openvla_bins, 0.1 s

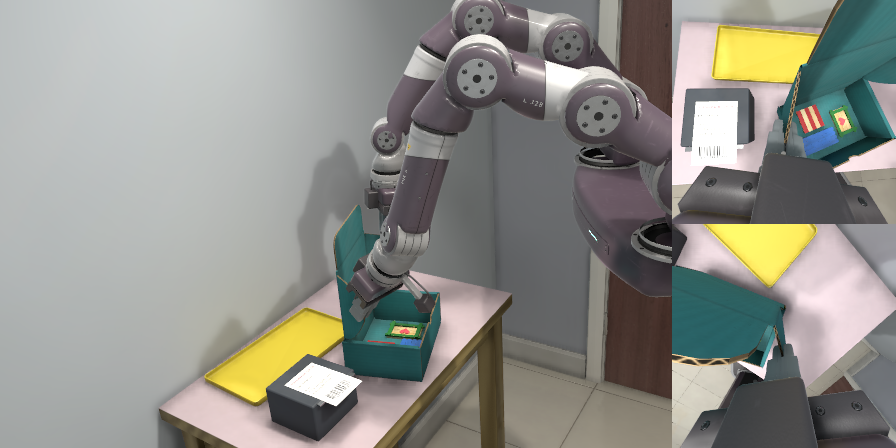R 109 32 1393, 3 92 38, -24 -36 90, 1. L 45 156 1196, -28 62 73, 74 -34 58, 6. Base. Camera 777, -12 -91 -39

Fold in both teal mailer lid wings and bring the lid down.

129 129 125 130 142 134 0 130 127 130 127 115 123 1 128 128 128
